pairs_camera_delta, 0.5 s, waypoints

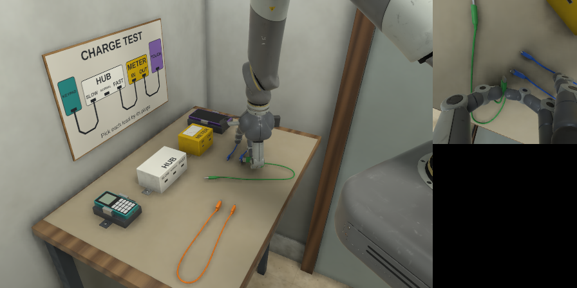R 110 47 979, -1 79 61, -9 -61 79, 2, tips 0 -16 158, 30 103 173, 0 9 156, -30 103 173. Base. Camera 591, 0 -84 -54

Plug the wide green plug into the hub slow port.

position x=+0 y=-2 z=-2 rotation rx=+0.2 ry=+0.0 rz=+0.0 grip=-2 thumb thumb_x=+0 thumb_y=+17 thumb_z=-12 index index_x=+0 index_y=-4 index_z=+2 middle middle_x=+0 middle_y=-21 middle_z=-13 ring ring_x=+0 ring_y=-4 ring_z=+2 | base forward=+0 left=+0 turn_left=+0.0
